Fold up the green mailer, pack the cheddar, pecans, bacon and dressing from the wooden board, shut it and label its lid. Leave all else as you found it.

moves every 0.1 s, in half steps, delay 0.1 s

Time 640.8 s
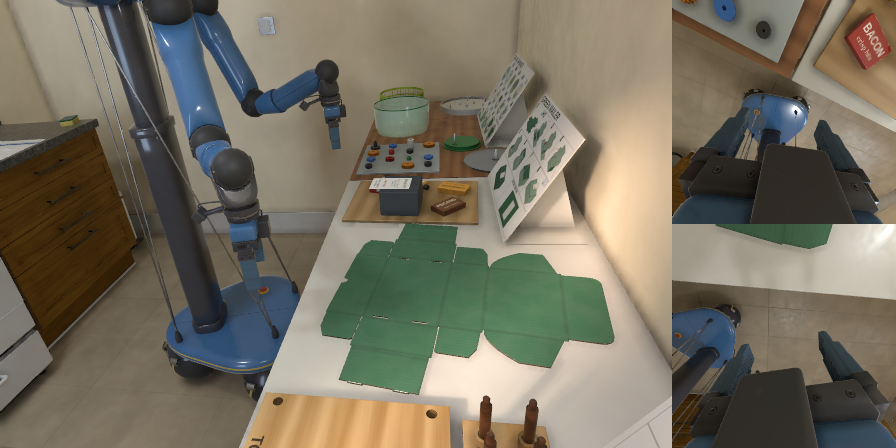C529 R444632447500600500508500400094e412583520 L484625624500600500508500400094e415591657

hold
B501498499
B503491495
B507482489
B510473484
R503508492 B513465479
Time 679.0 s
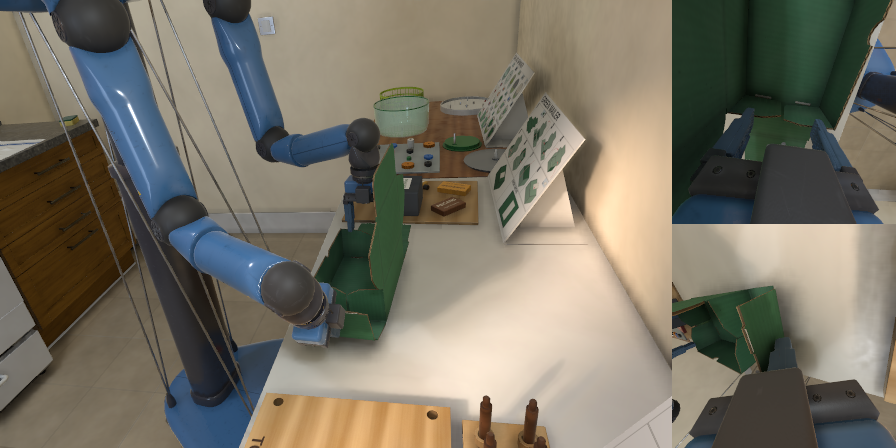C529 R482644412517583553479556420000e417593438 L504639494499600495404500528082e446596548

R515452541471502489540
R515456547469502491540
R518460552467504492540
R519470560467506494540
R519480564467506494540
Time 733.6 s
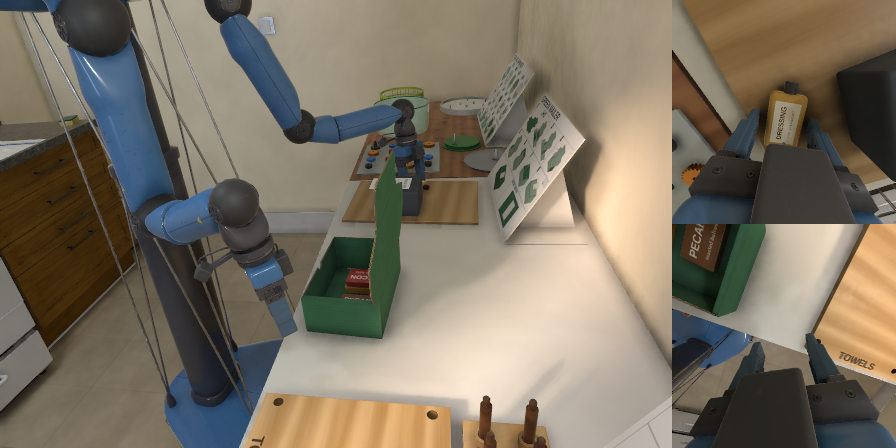C529 R463631405517598496538490408060e397598458 L544654590510599489428500431068e462592571

L498500500500500500471
L500498500
hold
hold
hold
hold
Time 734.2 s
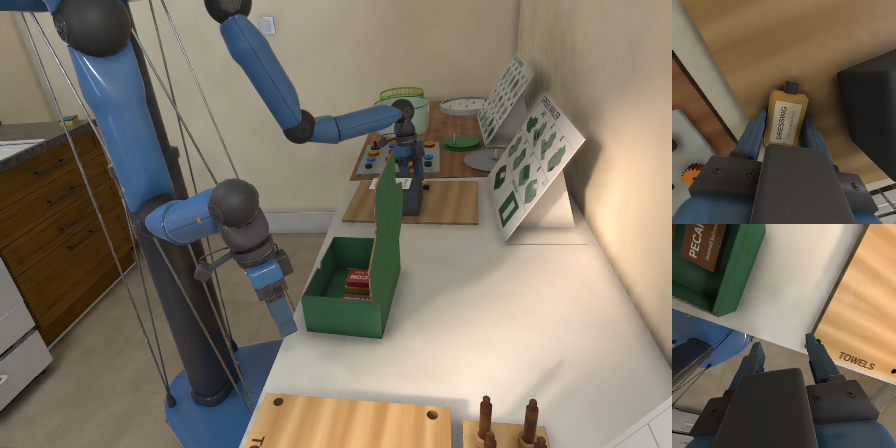C529 R463631405517598496538490408060e397598458 L544654590511599489428500431047e462592571

hold
hold
L506446501500500496500
L510392503501500494500
L506370501501500494500
L499372494501498494500
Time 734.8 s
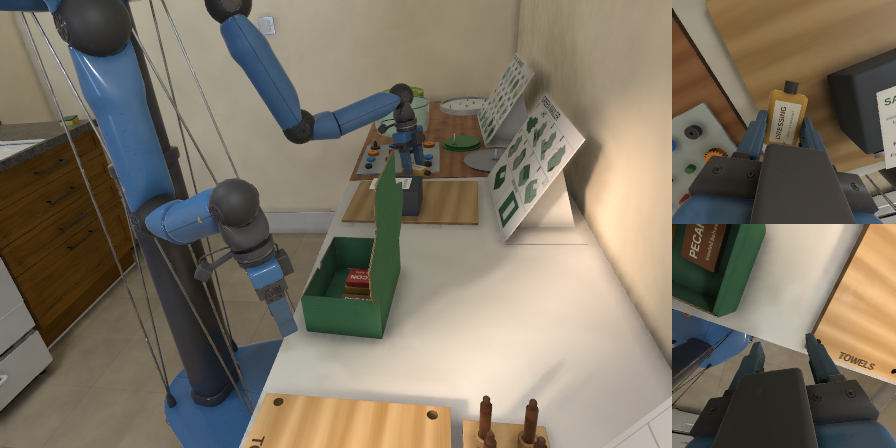C529 R463631405517598496538490408060e397598458 L545643590513599489428502431047e462592571

L495384472501496494500
L492404445500496496500
L490442411498492498500
L491478384496490500500
L486496373496490502500
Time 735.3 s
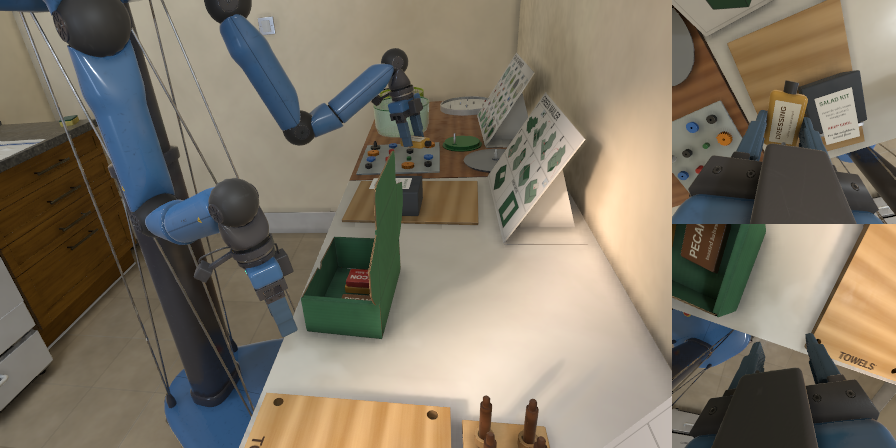C529 R463631405517598496538490408060e397598458 L544615575519598491432506427047e462592568

L478498374496488500500
L470498375496488500500
L462500377496488500500
L452500381494488501500
L443498386494490501500
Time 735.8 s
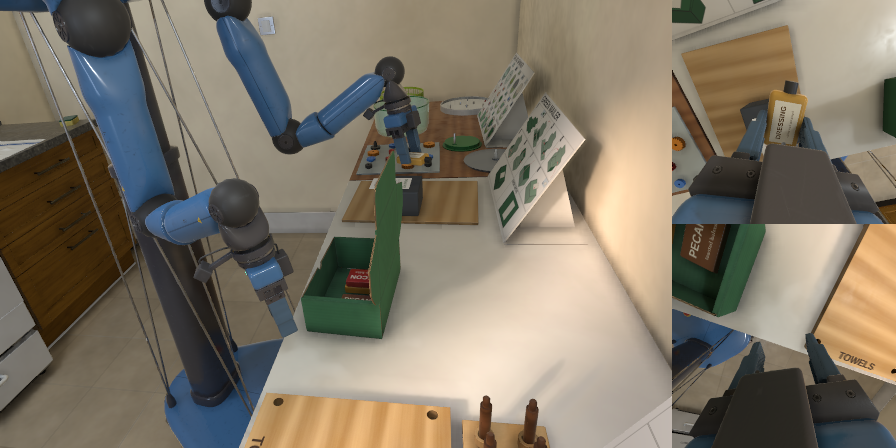C529 R463631405517598496538490408060e397598458 L536615541519598491441504420047e456594558

L432498393494490503500
L418500400496488502500
L404500416496488500500
L399500427494488499500
L424498414494488501500
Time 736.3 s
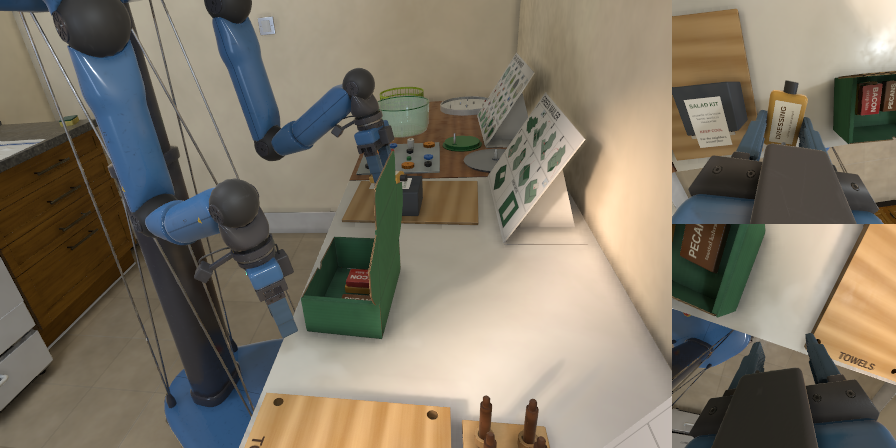C529 R463631405517598496538490408060e397598458 L517615517520597490449501414047e444597555

L456498394496486502500
L482500379498486504500
L498502373501488506500
L496500372503488506500
L484498373502488504500
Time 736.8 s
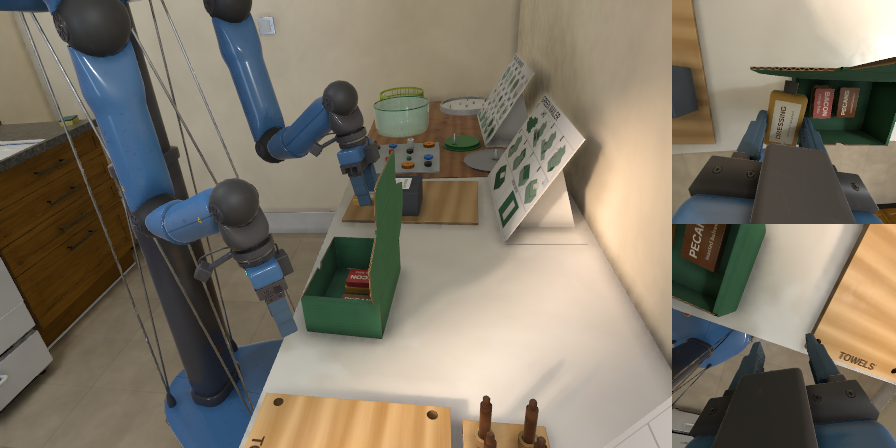C529 R463631405517598496538490408060e397598458 L506615488519598491460499408047e447595545

L472496376500488504500
L462498379498488504500
L455508382500490504500
L456526392500490504500
L467564425
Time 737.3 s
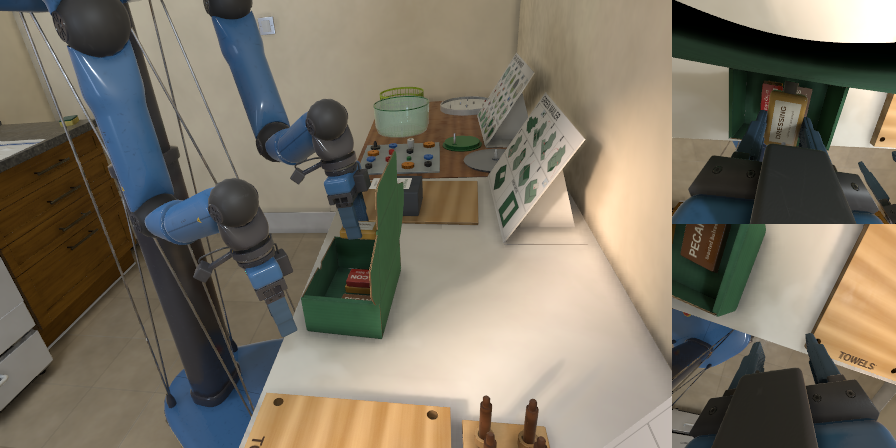C529 R463631405517598496538490408060e397598458 L498616454516599495471500404047e453587522

L484594462498496500500
L493566489498498500500
L498522498
hold
hold
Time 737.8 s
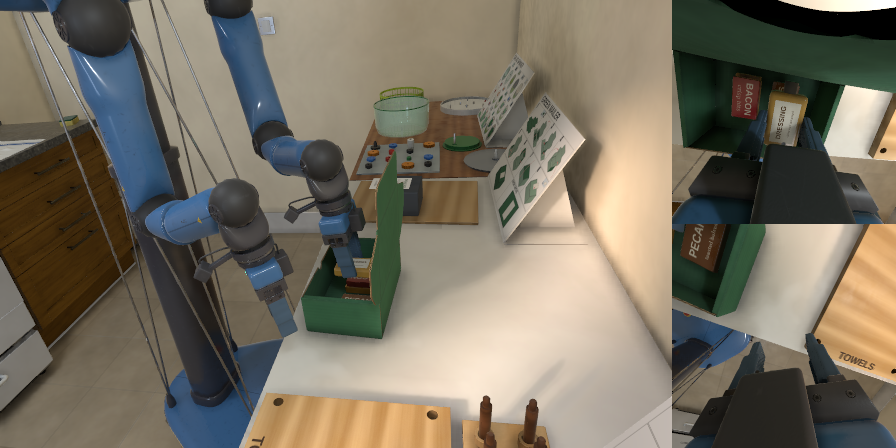C529 R463631405517598496538490408060e397598458 L494632444515599496474500403047e451585518

hold
hold
hold
L500500500
hold
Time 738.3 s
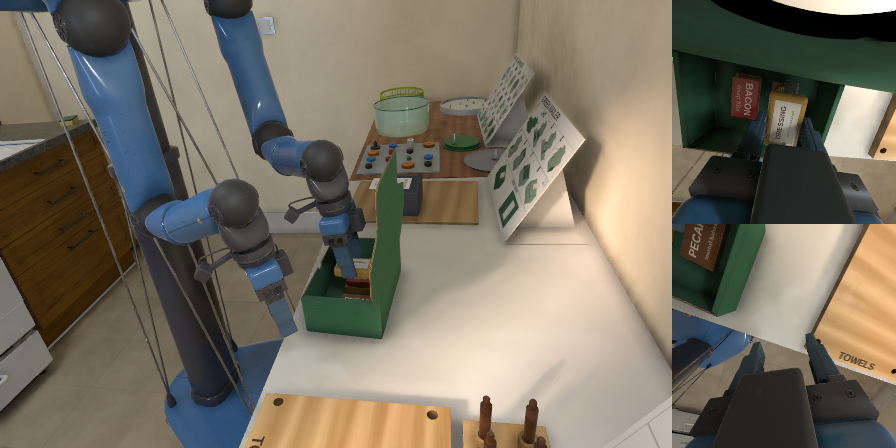C529 R463631405517598496538490408060e397598458 L494632444515599496474500403047e451585518

hold
hold
L500528500
L500560502
L500572502
L500566502
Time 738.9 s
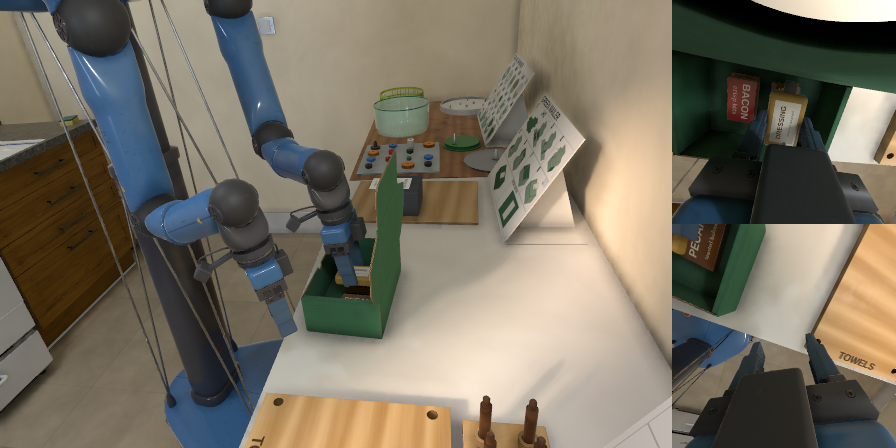C529 R463631405517598496538490408060e397598458 L494639444515599496474500403047e451585518

L500550500
L500532500
L500518500
L500510500500500500512
L500504500
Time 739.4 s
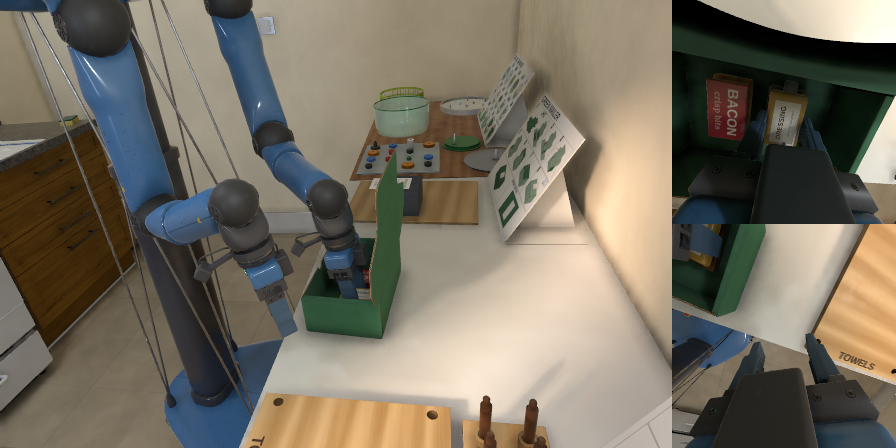C529 R463631405517598496538490408060e397598458 L494651444515599496474500403047e451585518

hold
hold
hold
hold
hold
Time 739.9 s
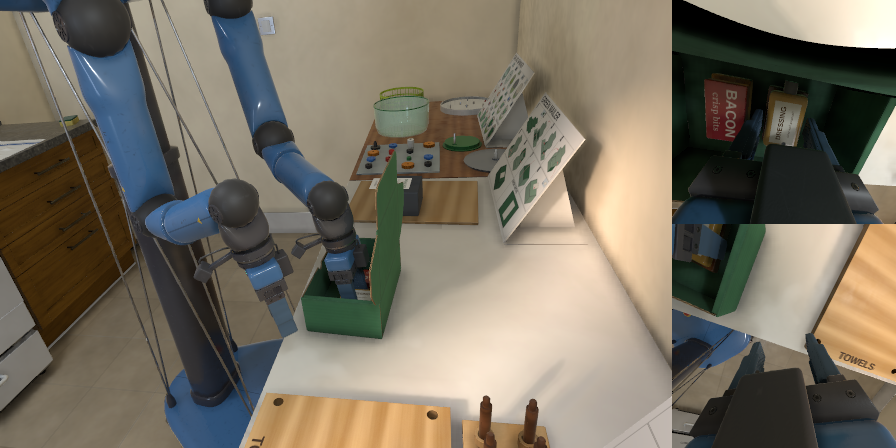C529 R463631405517598496538490408060e397598458 L494652444515599496474500403059e452585518

hold
L498498502
hold
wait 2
R536468502497484492480 L502444504500504500500
R573436506496466484500 L505392509500510498481
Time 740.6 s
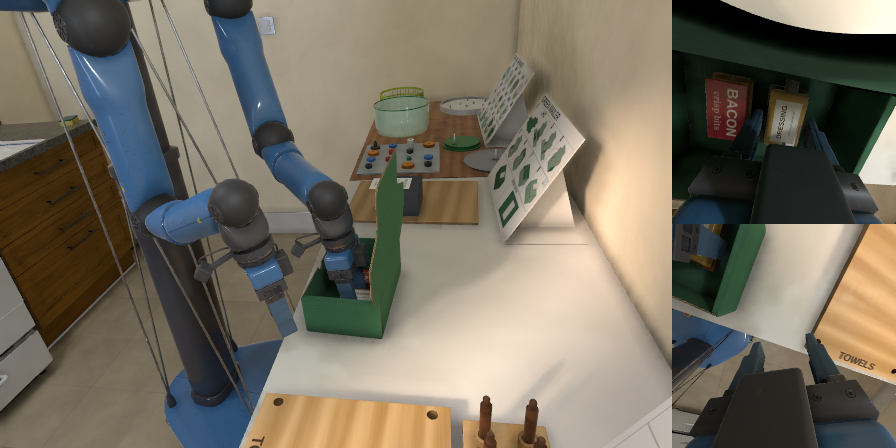C529 R463631405517598496538490408060e397598458 L494652444515599496474500403059e451585518

R587426506496460482500 L514384533497528492500
R587428506496462482500 L525398558496548486500
R585426509496462482500 L531414581494566483500
R583426509496462482500 L537426594494578481500
R583426509496462480500 L537434600496584478500
